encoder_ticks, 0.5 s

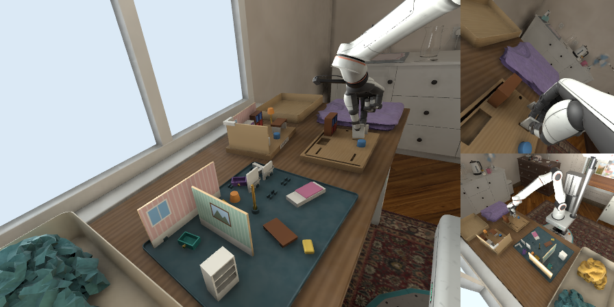R joints 34 13 109 -61 60 64, 452 -402 89, -14 1 -99, 1 -100 -1, 1, tips 21 55 176, 33 77 178, 9 78 178, -15 61 79, -31 59 72. Torso joints 357. Base. Camera 267 529 486, 60 -65 -47, -78 -61 -14
2431,2191,3285,1351,2734,2773,1,21,55,176,33,77,178,9,78,178,-15,61,79,-31,59,72,357,0,0,2048

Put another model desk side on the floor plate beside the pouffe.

2429,2191,3296,1343,2723,2793,0,22,66,173,32,70,176,9,73,176,-15,61,79,-30,59,72,357,0,0,2048
